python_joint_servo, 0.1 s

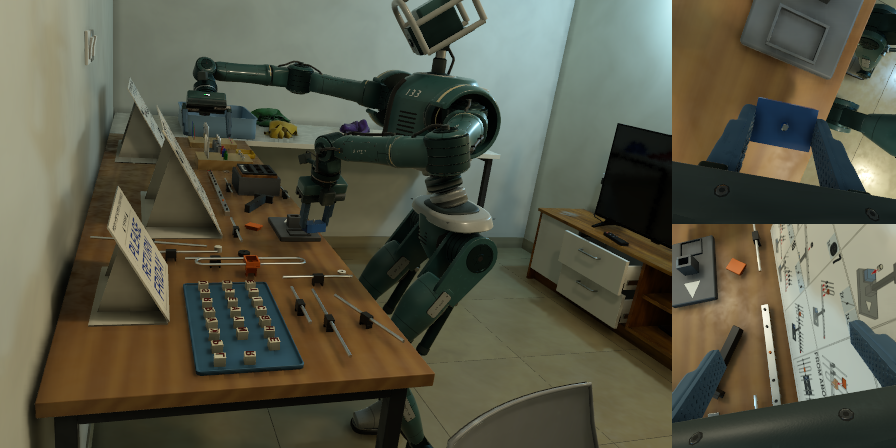R joints 96 36 -99 45 136 -86 -86, 606 -243 213, -2 64 -77, 100 3 1, 110. L joints 83 58 -97 120 89 -65 -20, 384 162 75, 1 -31 -95, -99 -15 4, 49. Torso joints 353. Base. Camera 797 1496 509, -32 -90 -30, -95 30 11
right.servo_j([1.676, 0.636, -1.722, 0.782, 2.379, -1.496, -1.493])
right.gripper.move(0.110)
left.servo_j([1.451, 1.009, -1.688, 2.093, 1.548, -1.135, -0.358])
left.gripper.move(0.049)
torso.move(0.353)
base.move(0.000, 0.000, 0.000)

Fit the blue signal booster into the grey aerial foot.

left.servo_j([1.437, 0.836, -1.675, 2.022, 1.542, -1.154, -0.340])
left.gripper.move(0.039)
